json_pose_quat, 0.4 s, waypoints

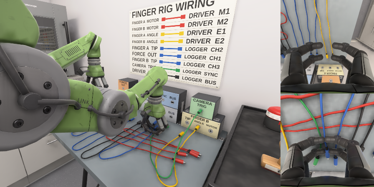R 548 -94 -2, 0 0 -100, -9 100 0, 0, tips 18 -12 128, 18 1 129, -18 10 129, -18 -12 129. L 472 216 132, 0 0 -100, 0 100 0, 20, tips 18 18 131, 18 -18 131, -18 -18 131, -18 18 131. Base. Camera 86 -402 370, 73 61 -32, 65 -76 1
{"right": {"position": [0.548, -0.094, -0.002], "rotation": [0.002, -0.044, 0.999, 0.002], "gripper": 0.000, "thumb": [0.018, -0.012, 0.128], "index": [0.018, 0.001, 0.129], "middle": [-0.018, 0.010, 0.129], "ring": [-0.018, -0.012, 0.129]}, "left": {"position": [0.472, 0.216, 0.132], "rotation": [0.002, 0.000, 1.000, -0.002], "gripper": 0.020, "thumb": [0.018, 0.018, 0.131], "index": [0.018, -0.018, 0.131], "middle": [-0.018, -0.018, 0.131], "ring": [-0.018, 0.018, 0.131]}, "base": [0.000, 0.000, 0.000]}

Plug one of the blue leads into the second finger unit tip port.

{"right": {"position": [0.548, -0.095, 0.018], "rotation": [-0.001, -0.042, 0.999, 0.003], "thumb": [0.018, 0.004, 0.119], "index": [0.018, -0.022, 0.109], "middle": [-0.018, -0.015, 0.111], "ring": [-0.018, 0.014, 0.112]}, "left": {"position": [0.473, 0.217, 0.132], "gripper": 0.021}}
